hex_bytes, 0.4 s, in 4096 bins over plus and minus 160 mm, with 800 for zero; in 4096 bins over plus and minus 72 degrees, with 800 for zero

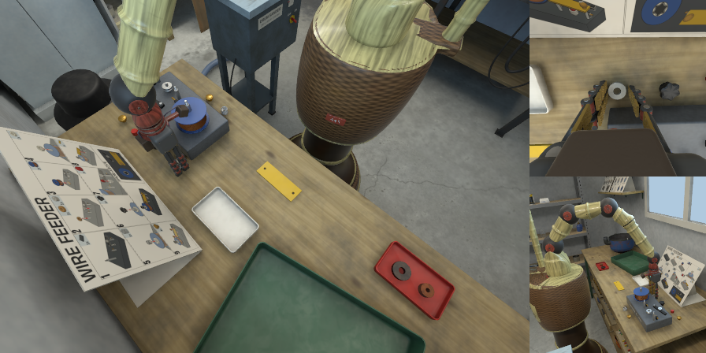R -254 656 363, -1 100 0, -72 0 69, 43. Camera 1438, 2 90 44, 100 -2 0

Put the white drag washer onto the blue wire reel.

7FF7FE7F9800800800C47
